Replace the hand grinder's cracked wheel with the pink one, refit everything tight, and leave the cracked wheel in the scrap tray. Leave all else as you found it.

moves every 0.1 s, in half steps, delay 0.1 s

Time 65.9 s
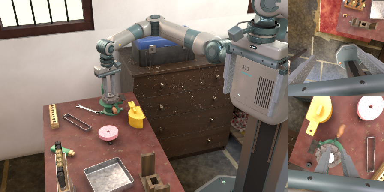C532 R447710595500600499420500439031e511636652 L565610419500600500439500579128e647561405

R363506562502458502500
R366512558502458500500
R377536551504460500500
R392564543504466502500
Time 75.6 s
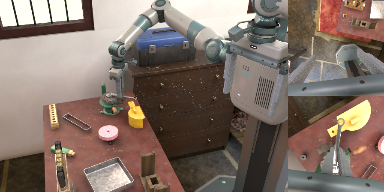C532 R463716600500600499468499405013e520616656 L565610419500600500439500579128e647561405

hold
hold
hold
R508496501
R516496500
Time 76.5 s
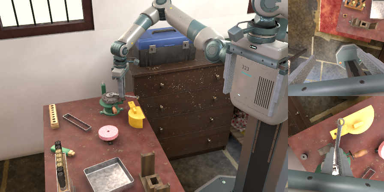C532 R466716601500600500472500404013e521613656 L565610419500600500439500579128e647561405

R518468500
R502448500500502500500
R467438504500506500500
R428440511500510500500e480536498
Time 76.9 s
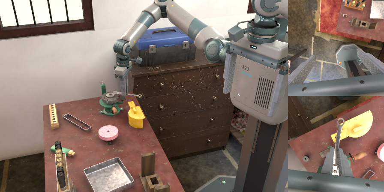C532 R469713601500600500471500404013e523609656 L565610419500600500439500579128e647561405

R393460515500514500500e457576491
R373480519500516500500
R373496519500516500500
R381502520500516500500
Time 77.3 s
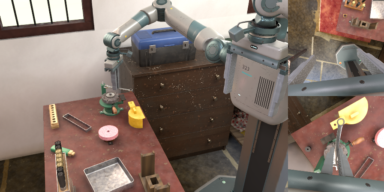C532 R454705603500600500466500406013e519618655 L565610419500600500439500579128e647561405

R391504521502516502500
R395508521502516502500
R397510520502516502500
R391520517502516500500
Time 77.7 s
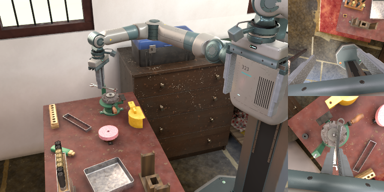C532 R435706607500600499458499409013e509645650 L565610419500600500439500579128e647561405

R383534514502516500500
R394560509504514500500
R412588507504510502500
R443614505504506502500
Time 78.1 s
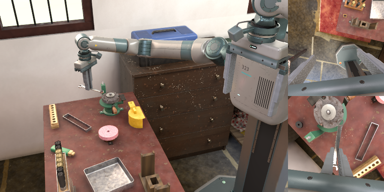C532 R418711610501600498450499413013e497662633 L565610419500600500439500579128e647561405

R469630506
R487630505
R496618503
R500590502
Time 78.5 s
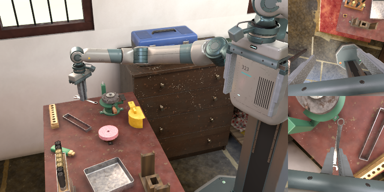C532 R410730610501600499448500415013e494669624 L565610419500600500439500579128e647561405

R502562500
R502534500
hold
hold
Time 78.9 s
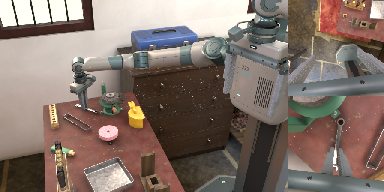C532 R410743611501600500448500415013e494674622 L565610418500600500439500579128e647561405

hold
hold
R504498498500502500515
hold
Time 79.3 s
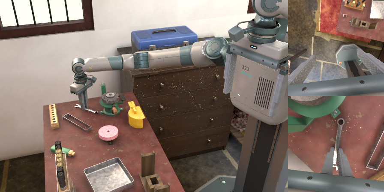C532 R410743611500600500448500415013e494674622 L565610418500600500439500579128e647561405

R504496498
R504490500500500500500
R504474500
R504450500
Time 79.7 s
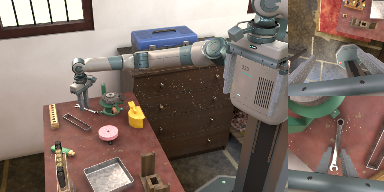C532 R410743611500600500447500415028e494674623 L565610419500600500439500579128e647561405

R512420497500504500500e502478514
R527396497500510500503e510472531
R549388494500518500500
R572390491500526500500
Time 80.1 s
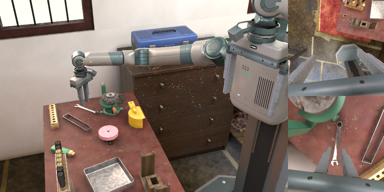C532 R412731610500600500445500417031e495671626 L565610419500600500439500579128e647561405

R594404489500534500500
R606416487500540500500
R611428485500540500500e559408596
R609436485498540498500e552358587
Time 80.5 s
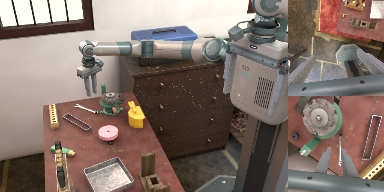C532 R425717609499600501431500428031e502663639 L565610419500600500439500579128e647561405

R607442481498538498500e551312575
R611450481498540496500e552292553
R607472485497538496500e546322532
R580514490496530498500
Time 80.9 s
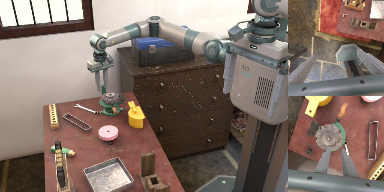C532 R441708606499600502417500444031e511637652 L565610419500600500439500579128e647561405

R549546496496518498500
R524556499
R510544501
hold
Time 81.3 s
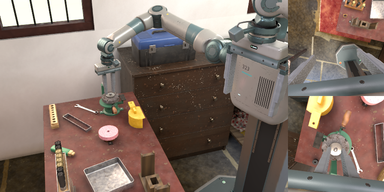C532 R448714605500600500412500452031e515624654 L565610419500600500439500579128e647560405

R504508498
hold
R504498500500500500469
hold
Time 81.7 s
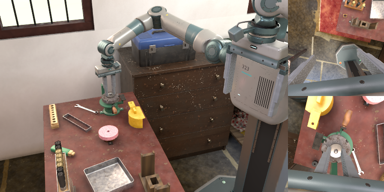C532 R449716605500600500412500452031e515625654 L565610418500600500439500579128e647560405

hold
R502498500
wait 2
R502498500500452500500
R502498500500406500500
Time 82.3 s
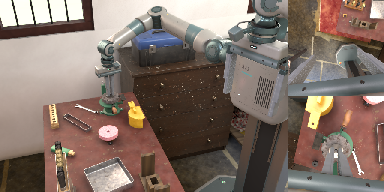C532 R449716605500600500412500452011e515625654 L565610419500600500439500579128e647560405

R502498500500368500500
R502498500500352500500
R502498500500346500500
R502498500500344500500
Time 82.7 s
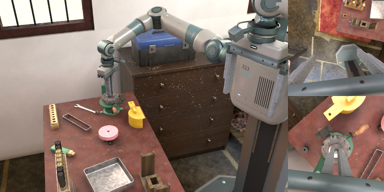C532 R449716605500600500462500407011e515626654 L565610419500600500439500579128e647560405

R502498500500344500500
R504498500500342500500
R504498500500342500500
R504498502500342500500
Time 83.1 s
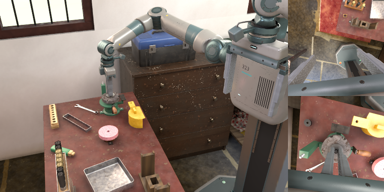C532 R449716605500600500545500411011e515626654 L565610419500600500439500579128e647560405

R502498502500344500500
R502498502500344500500
R502498502500344500500
R502498502500342500500
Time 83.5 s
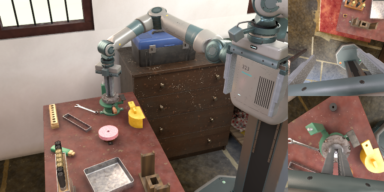C532 R449716604500600500597500475011e515626654 L565610418500600500439500579128e647560405

R502498502500342500500
R502498502500342500500
R502498502500344500500
R502498502500344500500
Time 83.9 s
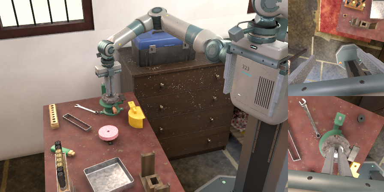C532 R449716604500600500582500557011e515626654 L565610418500600500439500579128e647560405

R502498502500344500500
R502498502500342500500
R500498502500342500500
R500498502500350500500
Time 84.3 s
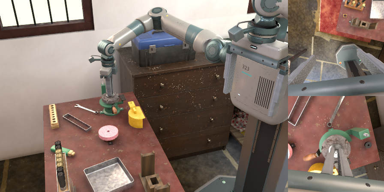C532 R449716605500600500512500599011e515627654 L565610419500600500439500579128e647560405

R500498502500390500500
hold
hold
hold
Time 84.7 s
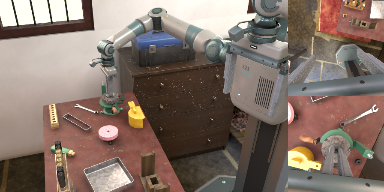C532 R449716605501600500456500590011e515627654 L565610419500600500439500579128e647560405

hold
R500498500500500502500
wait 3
R502498500500500500500
hold
hold
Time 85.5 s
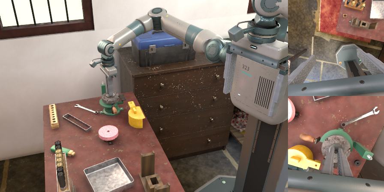C532 R449716605501600500454500589011e515627654 L565610419500600500439500579128e647560405

hold
R502498500500500500500
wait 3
R502498500500508500510
R502498500500542502500
R502498500500582502500
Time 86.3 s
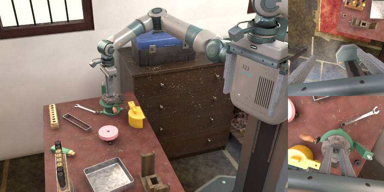C532 R449716605501600500455500589021e515627654 L565610419500600500439500579128e647560405

R502496500500614502500
R502496500500634500500
R502496498500644500500
R502498498500650500500
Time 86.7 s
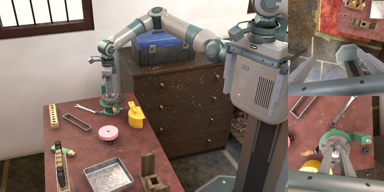C532 R449716605500600500513500599021e515626654 L565610419500600500439500579128e647560405

R502498498500652500500
R504498500500652500500
R504498500500652500500
R504496500500652500500
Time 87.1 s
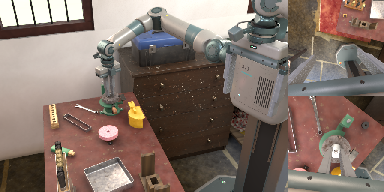C532 R449716605500600500582500558021e515626654 L565610419500600500439500579128e647560405

R502496500500652500500
R502498500500652500500
R502498500500652502500
R502498500500652502500
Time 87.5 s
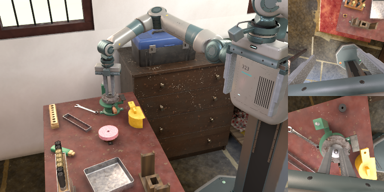C532 R449716605501600500598499479021e515626654 L565610419500600500439500579128e647560405

R504496498500650500500
R504496498500650500500
R504496500500652500500
R502498500500652500500
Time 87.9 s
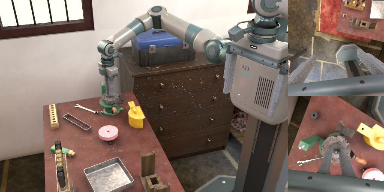C532 R449716605500600500551500414021e515625654 L565610419500600500439500579128e647560405

R502498500500652500500
R502498500500652500500
R504496500500652500500
R504496500500652500500e498508500
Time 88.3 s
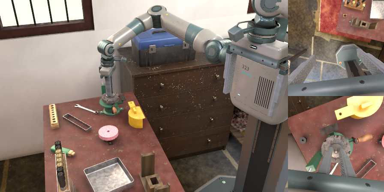C532 R449716605500600500471500404021e514624653 L565610419500600500439500579128e647560405

R504496500500652500500
R502498500500652500500
R502498500502652500500
R502498500502628500500
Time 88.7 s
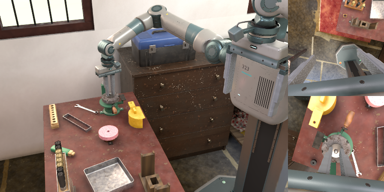C532 R449716605500600499410500456021e515624654 L565610419500600500439500579128e647560405

R504498498500586500500
R504498498500546500479
R504496500500522500500
R502496500500486500500
